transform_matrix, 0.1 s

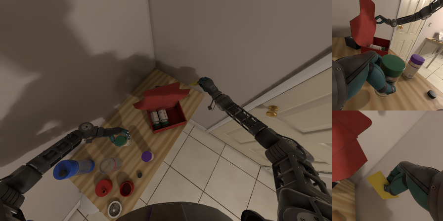R 676 -274 1026, 75 30 -60, 48 39 79, 0, tips 15 42 123, 21 54 124, 4 52 124, -12 49 121. L 322 265 934, -56 -43 -71, -58 81 -4, 55, tips 15 -10 124, 21 -79 125, 4 -81 126, -13 -79 122. Base. Camera 217 -4 1681, 38 -3 -93, -7 -100 0
right matrix: -0.464 0.477 0.747 0.676 0.874 0.386 0.296 -0.274 -0.147 0.790 -0.596 1.026; gripper: 0.000; thumb: 0.015 0.042 0.123; index: 0.021 0.054 0.124; middle: 0.004 0.052 0.124; ring: -0.012 0.049 0.121
left matrix: -0.591 -0.580 -0.561 0.322 -0.389 0.814 -0.432 0.265 0.707 -0.037 -0.706 0.934; gripper: 0.055; thumb: 0.015 -0.010 0.124; index: 0.021 -0.079 0.125; middle: 0.004 -0.081 0.126; ring: -0.013 -0.079 0.122
base: 0.000 0.000 0.000

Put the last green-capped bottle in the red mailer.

right matrix: -0.464 0.477 0.747 0.676 0.874 0.386 0.296 -0.274 -0.147 0.789 -0.596 1.026; thumb: 0.014 0.056 0.118; index: 0.020 0.040 0.118; middle: 0.005 0.049 0.123; ring: -0.012 0.047 0.120
left matrix: -0.727 -0.530 -0.437 0.346 -0.385 0.841 -0.380 0.218 0.569 -0.108 -0.815 0.968; gripper: 0.040; thumb: 0.015 -0.030 0.122; index: 0.020 -0.069 0.124; middle: 0.004 -0.072 0.124; ring: -0.012 -0.076 0.122
